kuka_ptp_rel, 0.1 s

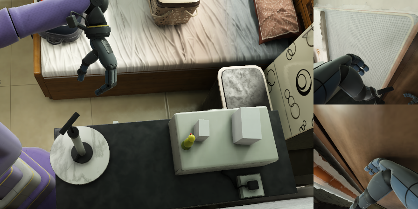R joints 6 19 -22 137 10 -89 94, 401 -136 82, 29 69 -67, 76 -59 -28, 83, tips 17 -11 104, 26 92 107, 7 92 107. L joints 166 5 117 82 -112 -102 -37, 350 423 550, 6 -77 -63, -100 -7 -1, 44, tips 17 -10 105, 26 -70 106, 7 -70 106. Torso joints 762. Camera 604 204 1371, -10 33 -94, 78 61 13

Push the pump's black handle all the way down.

END
